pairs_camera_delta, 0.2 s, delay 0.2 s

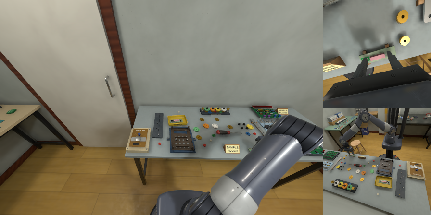R 646 278 712, 1 77 64, 100 1 -3, 58. Base. Camera 1505, 0 -77 -64

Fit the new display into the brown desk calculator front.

position x=+0 y=+4 z=+5 | base forward=+0 left=+0 turn_left=+0.0
